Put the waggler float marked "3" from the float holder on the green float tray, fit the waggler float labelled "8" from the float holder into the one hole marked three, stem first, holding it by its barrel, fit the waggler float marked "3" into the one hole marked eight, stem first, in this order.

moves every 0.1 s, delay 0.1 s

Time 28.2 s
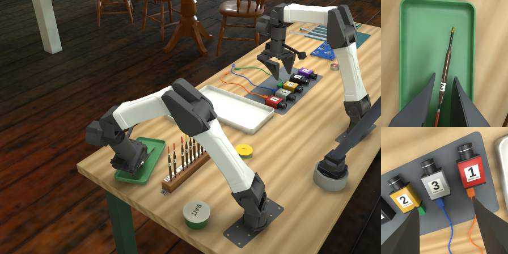C535 R591683593501600498429499430075 L457704494516592536589502455026

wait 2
L503509500501500499500
L503510499500500500500
L504513499500500501500
L503512499
L501511500501500502500
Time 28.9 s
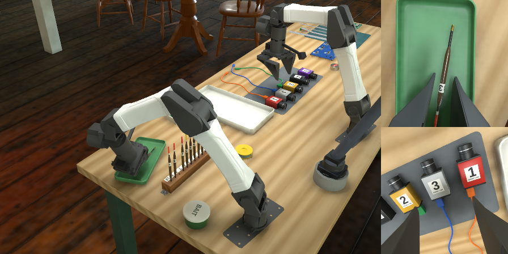C535 R591683593501600498429499430075 L458706494517592536589501455026

L500509500
L499507500
hold
hold
L499501501
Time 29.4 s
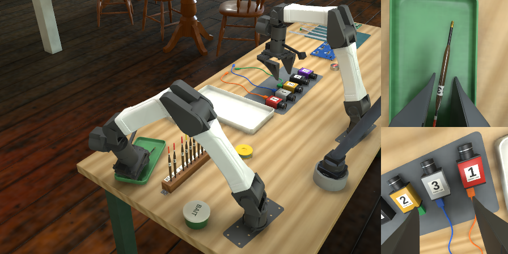C535 R591683593501600498429499430075 L458709494515592536589503455026

hold
L500501500
L500501500500500500497
hold
hold
L500501500500500500497
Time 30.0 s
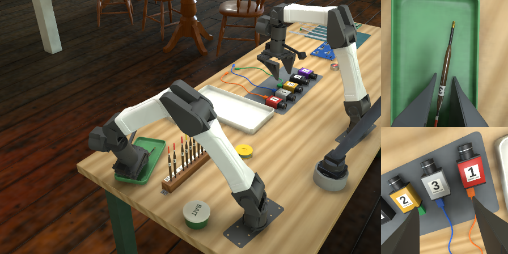C535 R591683593501600498429499430075 L458709494515592536589503455023

hold
L500501500500500500497
hold
L500501500500500500497
hold
